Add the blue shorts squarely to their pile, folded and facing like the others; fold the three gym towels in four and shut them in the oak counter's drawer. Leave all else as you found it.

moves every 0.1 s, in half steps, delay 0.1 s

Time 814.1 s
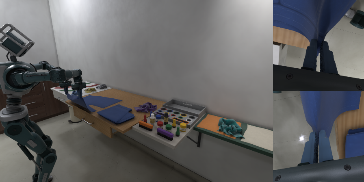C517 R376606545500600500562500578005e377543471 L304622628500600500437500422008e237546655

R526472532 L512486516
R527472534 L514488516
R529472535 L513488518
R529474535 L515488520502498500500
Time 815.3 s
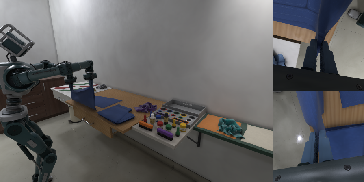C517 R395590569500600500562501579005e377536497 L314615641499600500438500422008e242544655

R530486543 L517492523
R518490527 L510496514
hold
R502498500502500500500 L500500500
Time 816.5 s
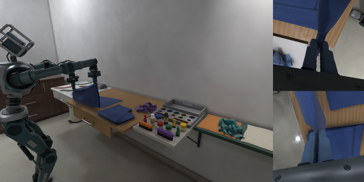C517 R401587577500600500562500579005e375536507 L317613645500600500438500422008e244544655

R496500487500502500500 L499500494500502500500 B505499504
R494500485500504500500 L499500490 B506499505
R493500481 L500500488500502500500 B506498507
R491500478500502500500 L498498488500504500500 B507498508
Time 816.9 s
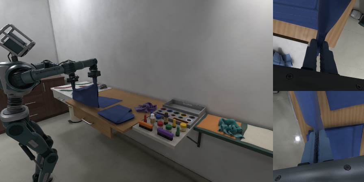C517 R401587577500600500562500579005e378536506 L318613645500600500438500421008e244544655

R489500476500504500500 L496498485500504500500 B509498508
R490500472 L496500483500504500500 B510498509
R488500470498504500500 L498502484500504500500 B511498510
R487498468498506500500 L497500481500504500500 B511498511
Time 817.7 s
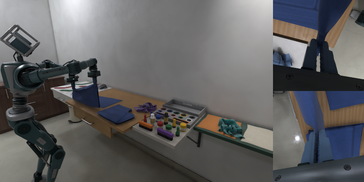C517 R401587577500600500561499579005e390536503 L317613645500600500439500421008e244544658

R482498459500506500500 L496500475500506500500e504492499 B515497514
R482498457500506500500e500496460 L496498475500506500500 B516497515
R482500455500506500500e498494457 L496498475500506500500 B516497516
R482500455500506500500 L496500473500506500500 B516497516
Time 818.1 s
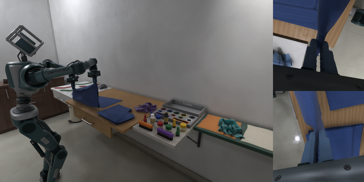C517 R401587577500600500561500579005e397536503 L317613645500600500438500421008e245543661

R481500453498506500500 L496500471500506500500 B516496516
R480498455498508502500 L496500471500506500500 B516496516
R480500455500508502500 L496500471500506502500 B517497516
R481500453500506500500 L496500473500506502500 B517497516
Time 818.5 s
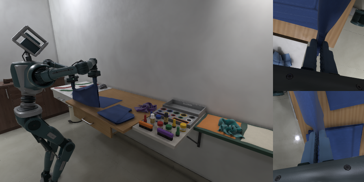C517 R401587578500600500561500579005e405536503 L317613645500600500439500421008e245543663

R481500453500506500500 L496500473500508500500 B517496516
R481500453500506500500 L496500471500506500500 B517496516
R481500453500506500500 L494500471500506500500 B517497516
R482500457500506500500 L494500475500506500500 B516497516
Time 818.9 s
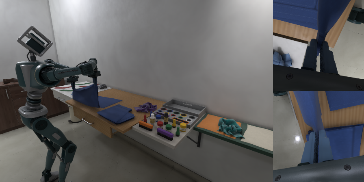C517 R401587578500600500561500579005e412538504 L317613645500600500439500421008e246543666

R482498457500506500500 L496500475500506500500 B515497516
R482498457500506500500 L498498473500506500500 B515497515
R484500457498506502500 L496500473500506500500 B515497514
R483500461498506502500 L495500477500506500500 B514497514
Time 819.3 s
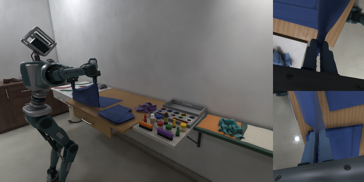C517 R401587578500600501561499579005e417540505 L317613646500600500439500421008e247543668

R483500463500506500500 L497500477500506500500 B514497514
R485498463 L497500477500504500500 B513497513
R487500466500504500500 L497500479500504500500 B512497512
R487500468 L497500481500504500500 B511497511
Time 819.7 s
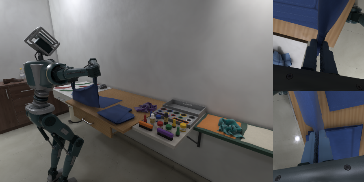C517 R401587578500600500561500579005e422542507 L317613646500600501439500421008e247543671

R488500470500504500500 L496500483500504500500e502490500 B510498510
R490500474500504500500 L496500485500504500500e502494500 B510498509
R491500476500504500500 L496498485e502496500 B509498508
R491498478 L498500488500502500500 B508498507
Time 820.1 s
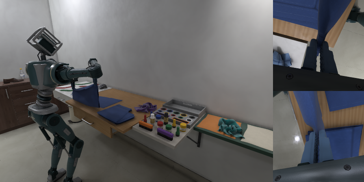C517 R401587578500600501561500579005e425544509 L317613646500600500439500421008e248542672

R493500481498502500500 L499500490500504500500 B506499506
R494498485498502500500 L499498490 B505499506
R496500489 L499500494 B504499505
R497500492500502500500 L499500496 B503499503
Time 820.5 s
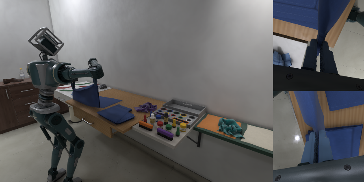C517 R401587579500600500561500580005e427545510 L317613646500600500439500421008e248541674

R499500494 L499500496 B502500502
hold
R498498500
hold
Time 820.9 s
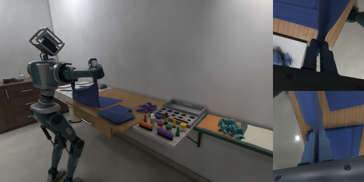C517 R401587579500600500561500579005e428546510 L316613646500600500440500420008e248542674

hold
hold
hold
hold
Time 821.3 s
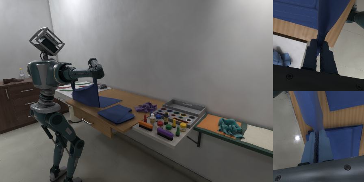C517 R401587579500600500561500579005e428545511 L316613646500600500439500420008e248542674

hold
hold
hold
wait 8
R515502518 L509502509
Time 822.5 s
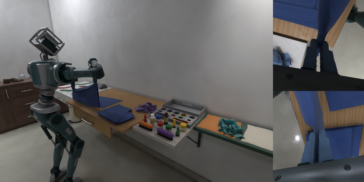C517 R401587579500600500561500579005e428545511 L316613646500600500440500420008e248542674

R531504537 L519504521
R538506546 L523506526
R538508546 L523506524
R536508542 L521506523
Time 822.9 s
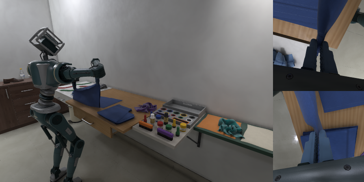C517 R406588585500600499561501579005e429544515 L320614649500600500440500420008e250542674

R534510541 L521508523
R534512541 L521508523500502500500
R533514539 L519508521
R533516539502502498500 L517508521
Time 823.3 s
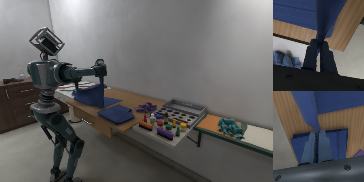C517 R414590594500600499561501579005e431544522 L324615654500600500439500421008e254543675

R531516539 L517510521
R529516537e504494531 L517510521
R529518535e502490527 L517510519
R529518535e502496529 L515510518
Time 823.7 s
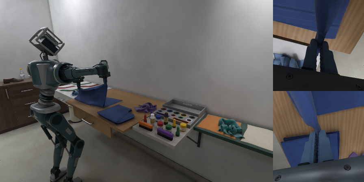C517 R420594603500600500561500579005e432543529 L328617659500600500439500421008e257545675

R527518534 L513512518
R526518532 L513510518
R524520530 L514512516
R524524530 L512512516
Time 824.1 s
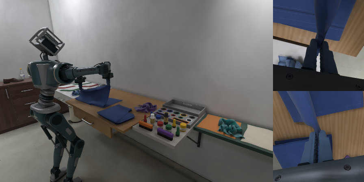C517 R426598610500600500561500579005e433543535 L332620662500600500439500421008e259547675

R524528530 L512514516
R524530530 L512514516
R522530530 L512516516
R522532528 L510516516
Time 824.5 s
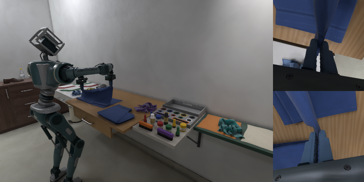C517 R431603616500600500561500579005e433545542 L334622665500600500439500421008e262548675

R523536526 L510516516
R522538528 L510516514
R521540525 L510518514502502500500
R519540525 L510518514e512502500
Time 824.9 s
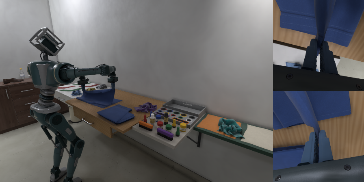C517 R436611622500600500561500579005e432547548 L337626669500600500439500421008e264551675

R519542523 L508520513
R519544523 L508520513
R517546523 L508520511
R515546520 L506520511
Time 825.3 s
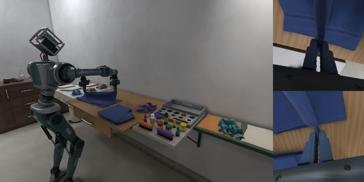C517 R440621628500600500561500579005e431551555 L339631672500600500438500421008e267552674

R515544518 L504520511
R510528512 L503512507
hold
hold
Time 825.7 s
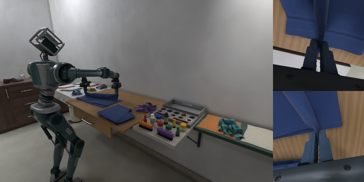C517 R443629632500600500561500579005e430555560 L340634674500600500438500421008e269555674

hold
R500506500496500501500 L500506502493500505500
R500514502493500505500 L502510502489500508500
R502518502491500507500 L504512503486500510500
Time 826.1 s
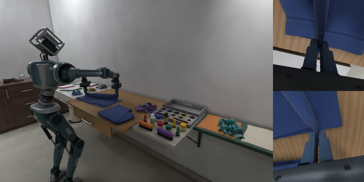C517 R443630631500600499561501579005e429556561 L340635674499600498438498421008e270555674

R502516502493502507500 L502510502486500510500
R502518502493500505500 L499512504486500510500
R502518500491500505500 L501512504488500510500
R502518502491500505500 L504510503488500512500
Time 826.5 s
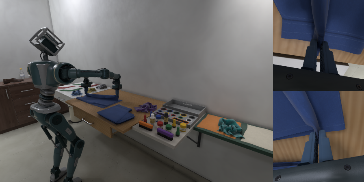C517 R443634632495600493561508579005e428558566 L341637674491599488439485422007e275558673

R502516502491500505500 L502510502486500512500
R500516502493500505500 L501510504486500510500
R500516502493500505500 L501512504486500510500
R502518500491500507500 L502510502486500510500
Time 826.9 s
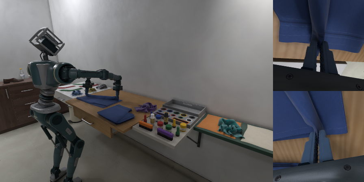C517 R443637632490599487561516578005e425561572 L341640675483596478441472424007e281562670

R502518500491500507500 L502510502486500510500
R502518502491500505500 L501512504488500510500
R502516502493500505500 L503510505488500510500
R502518502491500505500 L503510505486500510500
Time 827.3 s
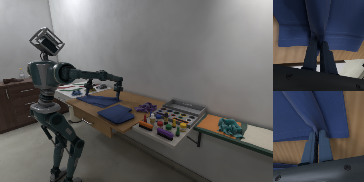C517 R444641633486597481560523577005e420565579 L342642676475592468444460428007e289567667

R500516500493500505500 L502508502488500510500
R498510500495500503500 L500506500493500507500
hold
hold
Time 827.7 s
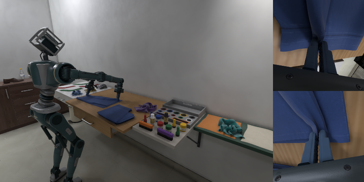C517 R444644633482596477559529575005e414569586 L342644676470587460447450432005e299571660

hold
R497486493502500498500 L498492500502500498500
R490470484505500497500 L495486495507500495500
R485462478505500497500 L493480491509500493500
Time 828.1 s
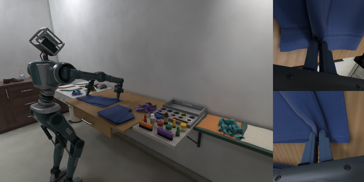C517 R444643633483596477559528576005e416568584 L342643676470587461447451431005e298570661

R483462479505500497500 L493480491507500493500
R483462479505500497500e532464448 L493480493507500495500
R481462477505500497500e527466451 L493480491507500495500
R481462477504502499500e521472451 L492480489507500493500
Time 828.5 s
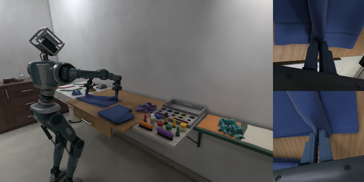C517 R440635628486597481560523577005e426560570 L341639674474591467444458428005e288565667

R483464477505500497500e517474450 L492480489507500493500
R483464477505500497500e515476452 L492480489509500493500
R481464477505500497500 L492480489509500495500
R481466475505500497500 L490482488507500495500
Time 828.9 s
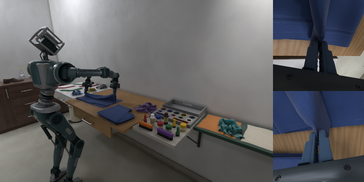C517 R436627623489598485561518577005e430554560 L339635672479594473442465426005e281560671

R481464477505500497500 L490480488507500493500
R481464475505500497500 L490480486507500493500
R481464475507500497500 L490480486507500495500
R481466475507500497500 L492482487509500495500
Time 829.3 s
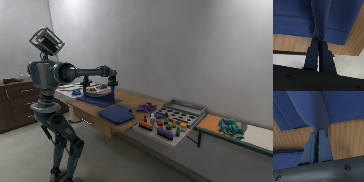C517 R432620618492599489561513578005e432550551 L337631669483596478441473424005e274556673

R479468475505500497500 L490482486509500493500
R479468475503500496500 L488480486507500493500
R479466475502500498500 L488480486505500495500
R480466473 L488482484505500497500e481480503
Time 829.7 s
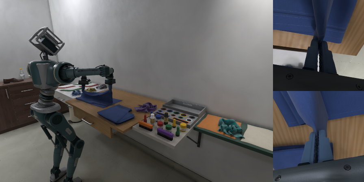C517 R428612612495600493562508578005e433548542 L335626666488598484440480423005e268552674

R480468471502500498500 L488482482505500497500
R478468470 L487482482505500497500
R476468470502500498500 L485482482505500497500
R476468472 L485482482505500497500
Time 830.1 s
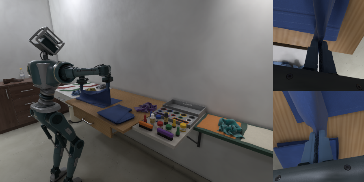C517 R423605606496600495562506579005e433546535 L332622663491599488439485422005e264549675

R478470470502500498500 L485482482505500495500
R478468470 L485480482507500495500
R476468470 L485482480507500497500
R476470470502500498500 L485482478505500497500
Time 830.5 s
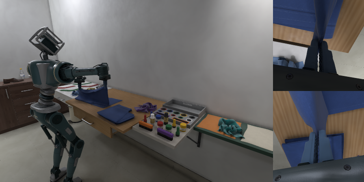C517 R418598600498600497562504579005e432545528 L328618659494600492439490421005e259546675

R476472468 L483482477505500497500
R476470468502500498500 L483482477505500497500
R476470468 L483484477505500495500
R474470468502500498500 L483484477505502495500
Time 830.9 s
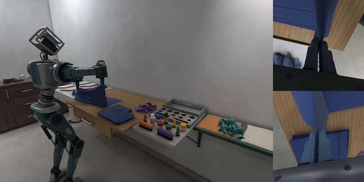C517 R413592593499600498561502579005e431544522 L325615654497600496439495421005e255543675

R474472468 L481484477505500497500
R483482477 L488488484504500499500
hold
L500500500
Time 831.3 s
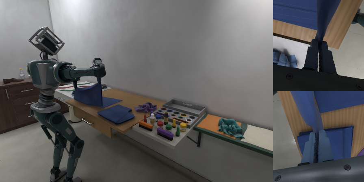C517 R408586587500600500561500579005e430544517 L321611649500600500439500421005e252542674

hold
hold
R505506507 L502502502
R512516516 L505506507
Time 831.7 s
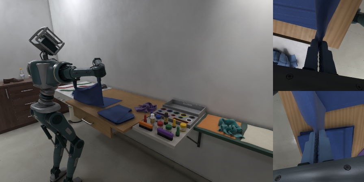C517 R408586587499600499561501579005e430544517 L321611649500600500438500421005e252542674

R515522520502500498500 L506510511
R515522522 L508512511
R517522521 L509512509e504500501
R517524521e502498514 L507512509e508496499
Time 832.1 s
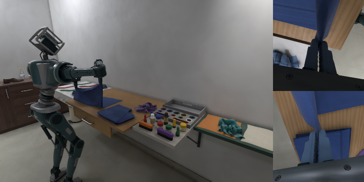C517 R411591591500600500561500579005e430545519 L323613651500600500438500421005e253543675

R517524523 L506510511e504502501
R517522523 L508510513
R517526523 L508514511
R517526523498500502500 L510514512498500502500
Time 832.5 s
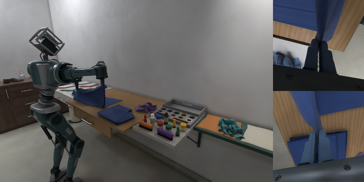C517 R414596595500600500562500579005e431545523 L324616654500600500438500421005e254543675

R517526521 L508512511495500503500
R517526523498500502500 L508512511495500503500
R517526521498500502500 L508514511496500501500
R517526521495500503500 L508514511495500503500
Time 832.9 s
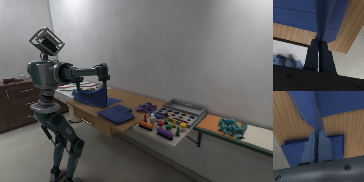C517 R418602600498600498561502579005e432545528 L326619656498600497439496421005e257545675

R517526523 L510514514495500503500
R517526525498500502500 L510514514495500503500
R517528523498500502500 L510516514495500503500
R517528523495500503500 L510516514
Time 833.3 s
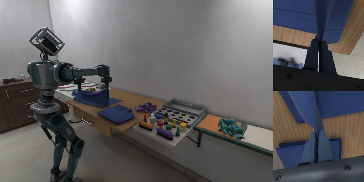C517 R422607605496600495561506579005e433547534 L329622659495600493439492421005e259547675

R519528523 L510516514497500504500
R519528523498500502500 L510516516495500503500
R519528523498500502500 L512516516495500503500
R517528523496500501500 L512516516495500503500
